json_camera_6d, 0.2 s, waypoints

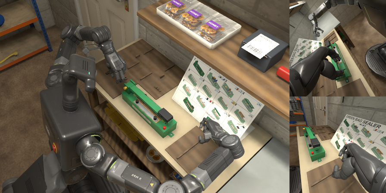R 245 163 1233, -47 36 81, 17 -86 48, 21, tips 16 22 106, 17 72 108, 6 43 74, -10 40 66, -22 39 59. L -144 -92 1357, 0 63 77, -65 -59 49, 35, tips 15 -22 124, 24 -71 126, 6 -72 125, -10 -40 66, -22 -39 59. Base. Camera 2000, 0 -63 -77
{"right": {"position": [0.245, 0.163, 1.233], "rotation": [-0.869, -0.357, -0.342, 0.166, -0.862, 0.478], "gripper": 0.021, "thumb": [0.016, 0.022, 0.106], "index": [0.017, 0.072, 0.108], "middle": [0.006, 0.043, 0.074], "ring": [-0.010, 0.040, 0.066], "little": [-0.022, 0.039, 0.059]}, "left": {"position": [-0.144, -0.092, 1.357], "rotation": [-0.764, 0.501, -0.407, -0.646, -0.588, 0.487], "gripper": 0.035, "thumb": [0.015, -0.022, 0.124], "index": [0.024, -0.071, 0.126], "middle": [0.006, -0.072, 0.125], "ring": [-0.010, -0.040, 0.066], "little": [-0.022, -0.039, 0.059]}, "base": [0.000, 0.000, 0.000]}

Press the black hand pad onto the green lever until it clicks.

{"done": true}
